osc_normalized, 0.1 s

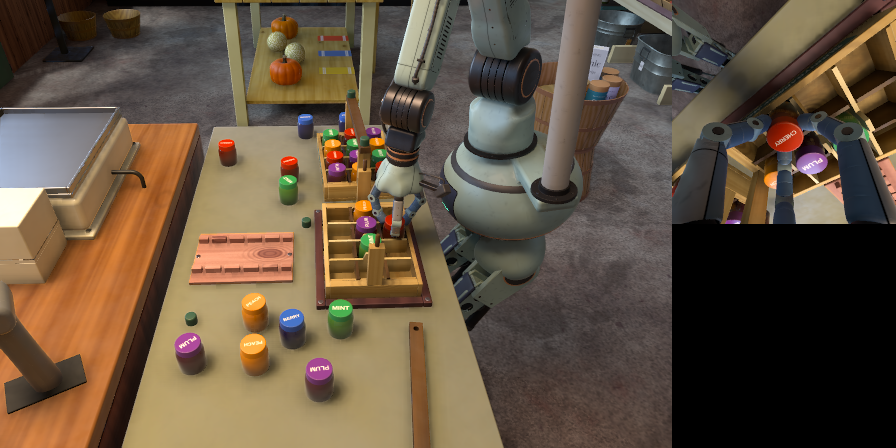R 227 248 64, 1 0 -100, 93 37 1, 34, tips 0 -24 146, 23 12 146, -21 13 146. Base. Camera 388 1062 715, -4 -78 -63, -100 4 1

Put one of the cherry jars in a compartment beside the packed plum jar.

[0.000, 0.001, -0.005, 0.000, 0.000, 0.000, 0.73, 0.000, 0.000, 0.000, 0.000, 0.000, 0.000, 0.000, 0.000, 0.000, 0.000, 0.000, 0.000]
